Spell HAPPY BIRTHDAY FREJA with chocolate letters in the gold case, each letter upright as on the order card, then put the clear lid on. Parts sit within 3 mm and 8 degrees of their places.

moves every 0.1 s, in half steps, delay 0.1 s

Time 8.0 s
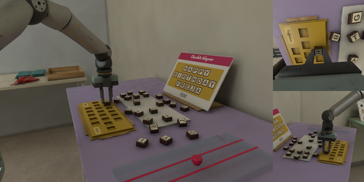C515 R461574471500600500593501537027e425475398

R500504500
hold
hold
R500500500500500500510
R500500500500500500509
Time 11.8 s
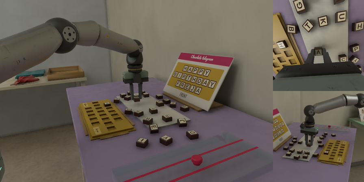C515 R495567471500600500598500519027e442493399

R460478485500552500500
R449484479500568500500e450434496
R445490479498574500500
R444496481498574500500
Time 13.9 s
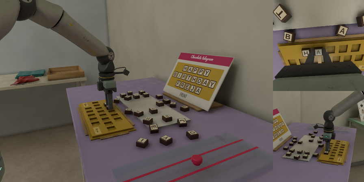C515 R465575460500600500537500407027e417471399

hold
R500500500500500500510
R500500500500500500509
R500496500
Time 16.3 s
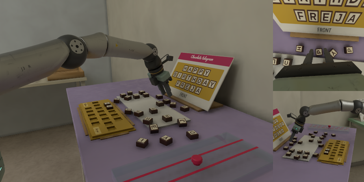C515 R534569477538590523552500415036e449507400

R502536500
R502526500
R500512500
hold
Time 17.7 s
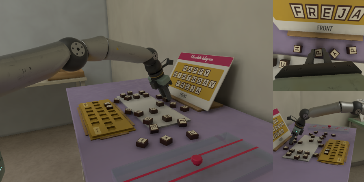C515 R534568477538590523552500414027e448506400

R457470481500532512497
R432482470497552516500
R413486461497568516500
R402490457495576515500
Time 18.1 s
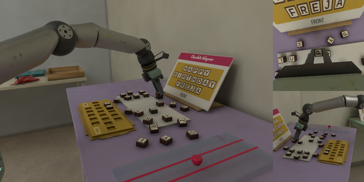C515 R520563471534594509517504402027e437493403

R402492455494576513500e421464523
R404496456493578507500
R402500457491578503500
R402504455490578500500
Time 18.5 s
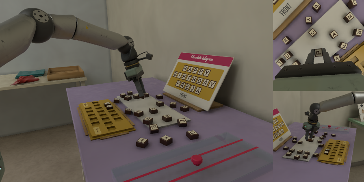C515 R498562462527595488460500409027e420486407

R402506455490578496500
R402508457487576492500
R405510460486572488500
R424518467488560488500
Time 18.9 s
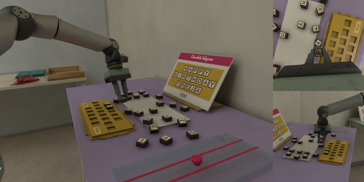C515 R477564452519592467416498445027e404485410

R445520475491542490500
R472514487495522495500
hold
R500500500498502500497
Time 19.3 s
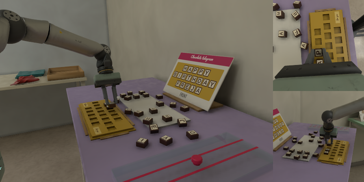C515 R470567449516590459407500463027e399487412

R500500500500500500497
R500500500500500500497
R500500500500500500497
R500500500500500500497
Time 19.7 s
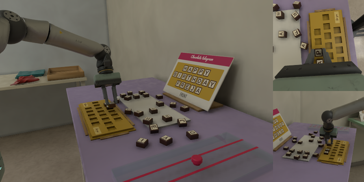C515 R470567449516590459407500464027e400487412

R500500500500500500497
R500500500500500500497
R500500500500500500497
R500508500500500500497
R500524500500498500497
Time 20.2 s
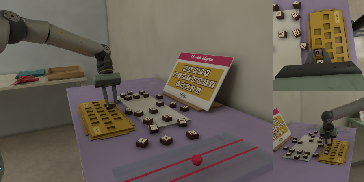C515 R470567449516590459407500464027e400487412

R500534500
R500530500500500500497
R500520500
R498510500
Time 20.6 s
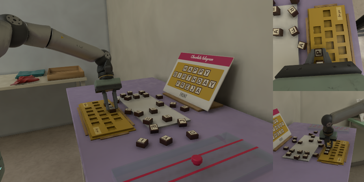C515 R470573449516590459407500463027e400490413

hold
R500500500
hold
R500500500500500500509
R500500500
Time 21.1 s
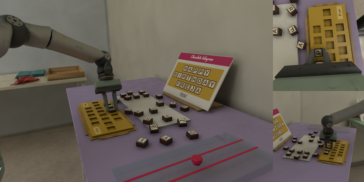C515 R470574449516590459407500463035e400490413

hold
hold
R500490500
R500472500
R514462500502492502500
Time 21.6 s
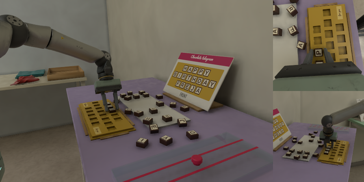C515 R470572449516590459407500463036e400489413

R538470502505478509500e522484489
R569480501508458513500
R599486502510440516500
R615488501512430516500
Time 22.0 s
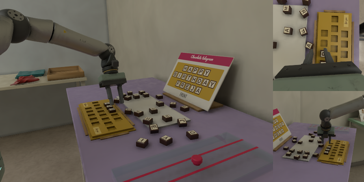C515 R481566449518593467419495442036e409485409

R621492504510426514500
R619494504511424510500
R619498504509424506500
R621500502508424501500
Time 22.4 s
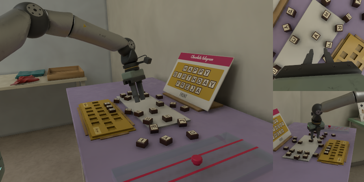C515 R510564450523596488470496405036e429484402

R621504504508424499500
R621508504507422495500
R621508504508424491500
R607512504506432489500
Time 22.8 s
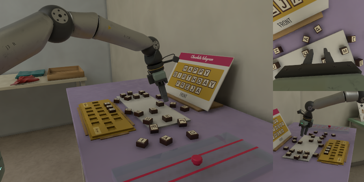C515 R534565450527596505520500402036e450492393

R583518502504448488500
R550516502503468492500
R520508501503486496500
R504502501
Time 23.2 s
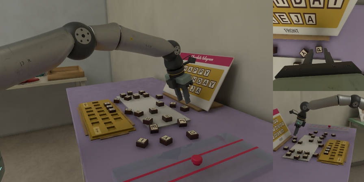C515 R549568451529594517551500414036e459500388

hold
hold
hold
R500518502
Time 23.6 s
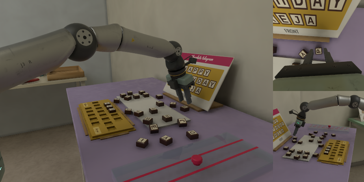C515 R549568451530594518552500415036e459500388

R500534502
R500536500
R500524500
R500514500
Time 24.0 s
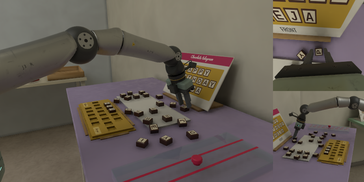C515 R549574451530594518552500414036e460503389

hold
R500500498
hold
R500500500500500502488
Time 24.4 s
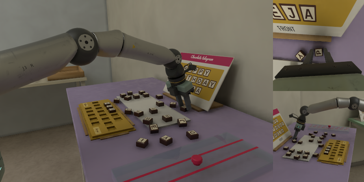C515 R549575451530594518552500414036e460503389

hold
hold
hold
R500496500500500500496
R500470500
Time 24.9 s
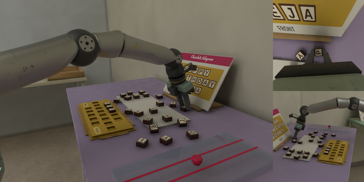C515 R549575451529594518552500414027e460504388

R496446499500504500500
R476450496499516504500
R450470494499532508500
R419480489500552510500e428428533
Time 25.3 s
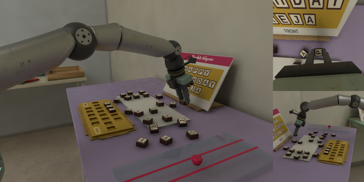C515 R544565450528595514541501409027e455495389

R395486483498568512500e411428536
R386490481496574512500e411442534
R386494479496576512500e412454530
R386496481495578507500
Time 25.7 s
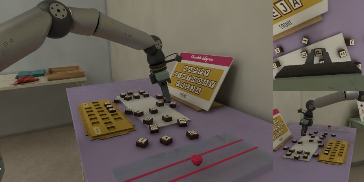C515 R523563447525597501495502400027e435480397

R385500483493578503500
R385504483492576501500
R386504481490576496500
R386508481491576492500
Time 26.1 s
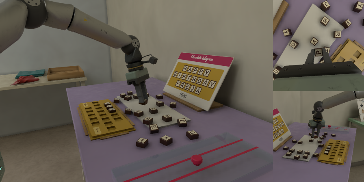C515 R498563443519597484440498420027e416476402

R387512483489572490500
R409516485489560492500
R437520489493544493500
R466516494497522495500
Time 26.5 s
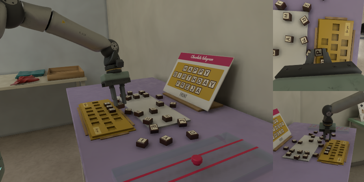C515 R476566439514594470409499458027e401477406

R488506500498506500500
hold
hold
R500516500
